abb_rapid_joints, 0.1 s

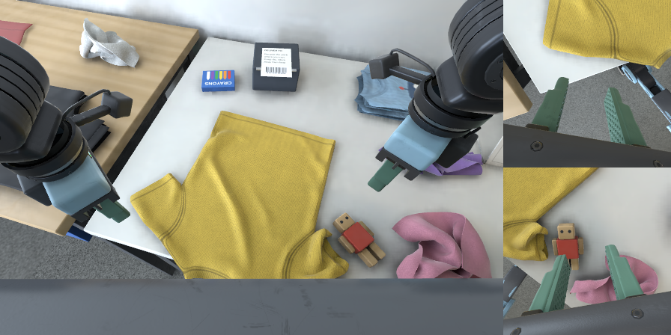R joints 141 52 -105 131 101 -83 31, 386 -204 930, 0 1 -100, 71 -70 -1, 40. L joints 128 56 -93 140 95 -89 34, 347 206 911, 1 0 -100, -77 -64 0, 41. Torso joints 365. Base. Head 0 58. Camera 197 -1 1251, 52 0 -85, 0 -100 0
T_ROB_R: MoveAbsJ [141.0,51.7,-105.0,130.9,101.0,-82.6,31.2], vmax, fine, tool0;
T_ROB_R: g_MoveTo 40.0;
T_ROB_L: MoveAbsJ [127.7,55.6,-93.1,139.5,94.9,-88.6,33.6], vmax, fine, tool0;
T_ROB_L: g_MoveTo 40.5;
Set_torso [365.4];
Set_base [0.0,0.0,0.0];
Set_head [-0.1,58.4];

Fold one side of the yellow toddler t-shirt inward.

T_ROB_R: MoveAbsJ [141.0,51.5,-105.0,130.9,101.0,-82.6,31.4], vmax, fine, tool0;
T_ROB_L: MoveAbsJ [127.6,55.8,-93.1,139.5,94.9,-88.6,33.4], vmax, fine, tool0;
Set_base [8.8,-23.9,2.9];
